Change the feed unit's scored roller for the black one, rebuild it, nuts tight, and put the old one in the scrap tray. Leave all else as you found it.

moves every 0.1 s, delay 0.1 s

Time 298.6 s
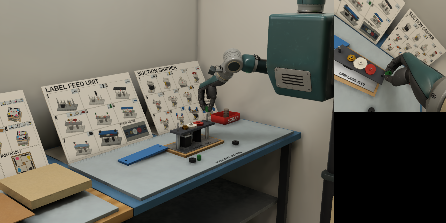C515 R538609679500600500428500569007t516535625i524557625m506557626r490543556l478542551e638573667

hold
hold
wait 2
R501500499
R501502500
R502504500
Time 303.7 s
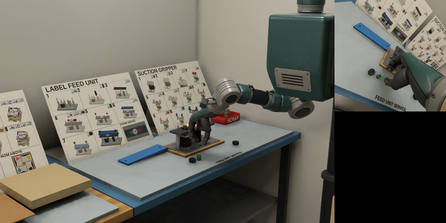C515 R528628627500600501427500569027t515526624i523568625m507568625r490541566l478540559e619595649

R499512496
R500504498
hold
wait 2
R500504499e501498503
R499508498499499500500
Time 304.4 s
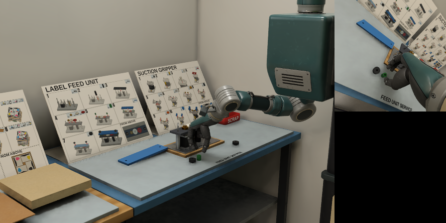C515 R528632626500600500427500569027t515526624i523568625m507568625r490540566l479539560e619597647

R499512499
R500513499
R500513499
R500510498
R500507498
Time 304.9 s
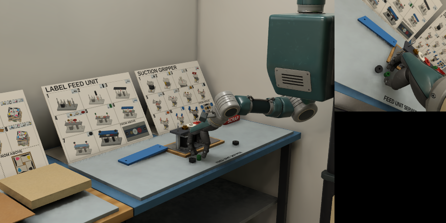C515 R527639626500600499427501568027t515526624i523568625m507568625r490540566l479539560e621598646

hold
R500501499
hold
Rt500504500i500496500m500495500
hold
Ri500495500m500494500
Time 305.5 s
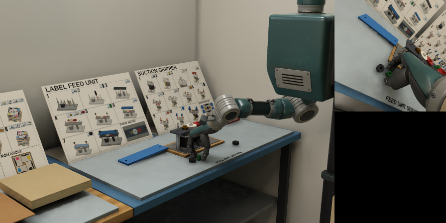C515 R527640626500600499427501568026t515526624i523567625m507567626r490540566l479539560e621598646

Rt500503500i500495500m500494500
Rt500503500i500495500m500494500
Ri500495500m500494500
Rt500503501i500495500m500494500
Rt500503500i500495500m500494499
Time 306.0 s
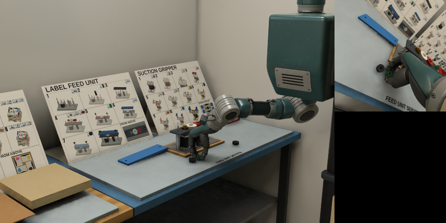C515 R527640626500600499427501568011t515531624i524558625m507557626r490540566l479539560e621598646

Rt500499500i500495500m500500499
Rt500503499i500499500m500497499
Rt501510498i499498499m499495498r500500499l500500499
Rt501514497i499497498m499493498r500500497l501500497
Ri499496498
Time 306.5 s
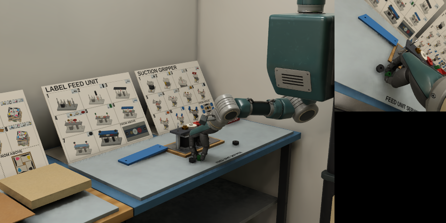C515 R527640626500600499427501568008t515532625i524556626m506555626r490540566l479539559e621598646

Ri499494498r500500497l501500497
Rm500493497r500500497l501500497
hold
Rr500500497l500500498
Rl500500498
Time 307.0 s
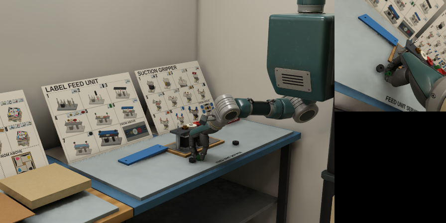C515 R527640626500600499427501568007t516533625i524555626m507555626r490540560l479539554e621598646

Rt500511496r500501497
R500496499
R500491499r500501498l500501499
R499479500
R497468502
R491458509i499495498m499494497r499501499l500501499e484489512
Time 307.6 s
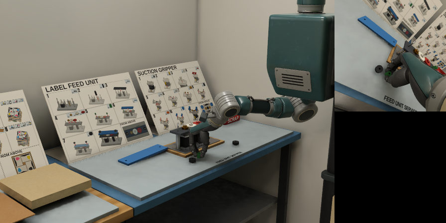C515 R527636626500600499427501568007t516533624i524555626m507554626r490541557l479540552e620597646

R485455517e479485516
R479457525e476482517
R475462530t499511497r500501499l500501499
R473468532
R474475531
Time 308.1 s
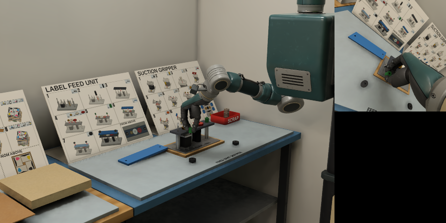C515 R517613638500600499427501568007t515533624i524555625m506554626r490542556l478541551e607588654

R479486525
R485495517
R493501508501500501500
R498503502
hold
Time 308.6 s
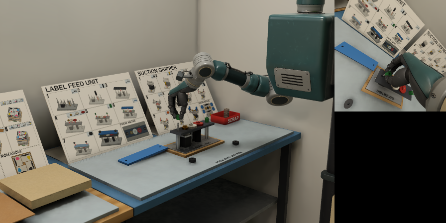C515 R509609648500600500427500568007t515533624i524555625m506554626r490543556l478542551e603585656

R500501498
hold
hold
hold
R500501498
R500502499501500500500
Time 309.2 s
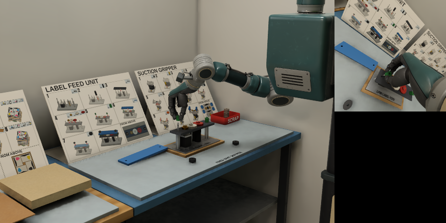C515 R509609648500600500427500568007t515533624i524555625m506554626r490543556l478542551e603585656

R500503499
R499503499502500499500
R499504499
R500504499
R501505499
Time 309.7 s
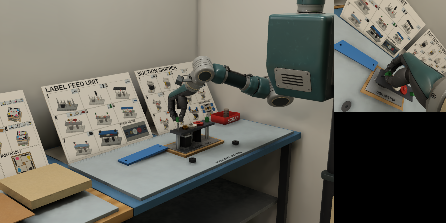C515 R508612648501600502427499568007t515533624i524555625m506554626r490543556l478542551e603586655

R501505499
R500506499
R500499499t501514496i498494498m500493497
hold
hold
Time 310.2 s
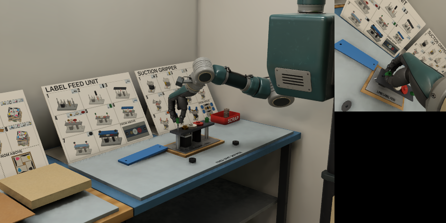C515 R508612648501600502427499568007t515533624i524555625m506554626r490543556l478542551e603586655

Rt500513496
hold
hold
R500501498t500511497i499494498m499494497
R500503498
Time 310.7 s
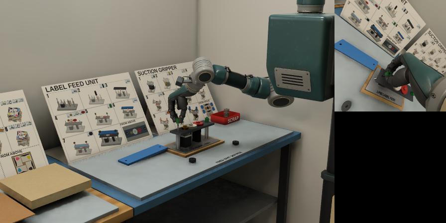C515 R508612648501600502427499568007t515533624i524555625m506555626r490543556l478542551e603586655

R500505498
R500505499
R500505499
R500506498
R500506498
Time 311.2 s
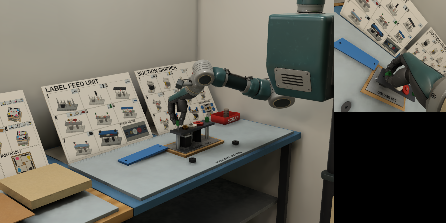C515 R508615648501600502427499568007t515533624i524555625m506554626r490543556l478542551e604587655

R501506498
R501506498
R500506499
R500505499t500512496i498493497m500492496
R500505498t500510497i498494498m500493497
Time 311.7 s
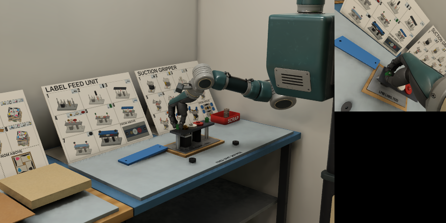C515 R509618648501600502427499568007t515533624i524555626m506555626r490543556l478542551e605588654

R500505498
R500506498
R500505499
hold
Rt500512497
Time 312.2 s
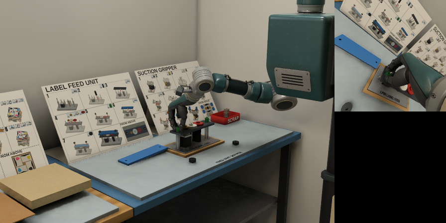C515 R508620648501600502427499568007t515533624i523555626m506554626r490543556l478542551e606589653

Rt500513496i499493497m500493496
Rt501515496m500492496
Rt500509498i499496499m500495498
R501500498t500501500i499500500m499499500
Rt500499500i499501500m499501500
R500499498t500498500i500501500m500501500
R500497499t500498500i500502500m500502500
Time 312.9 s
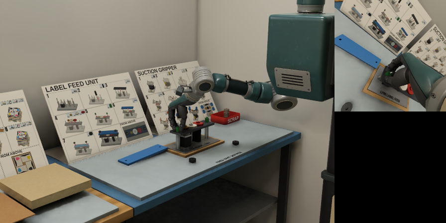C515 R509620648501600502427499568009t514532625i523556626m506556626r490543556l478542551e606589653

R500494499t500497500i500502500m500503500
R497491497t500494500i500510500m500510499r500499502l500499502
R489490494500501500500t500493500i500511500m500512499r500499504l500499503
R477492489t501500499i500503499m500504499r500497505l501498506
R464499484t501497500i500504500m500504500r500499506l500500504
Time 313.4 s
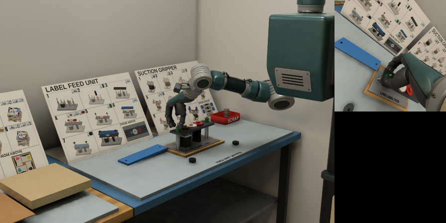C515 R506617647501600502427499569027t514525625i523567626m506567626r490541559l478541553e603588653

R456507480501500499500t501492500i500508500m500507500l500500502e457495483
R452513479t500486500i500514500m500514500r500501503l500500502e455493479
R454518480500501499500t500483500i500516500m500516500r500500502e459494476
R462525482t500486500i500514500m500514500r500500502
R472527487t500492500l501500501
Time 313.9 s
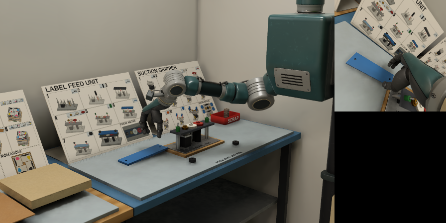C515 R481624636503600502428501569061t515508625i523584626m506584626r490540565l478540558e579586640

R484525492501500500500
R494518496l500500501
R499509499
R501503499l500499501
R501500499
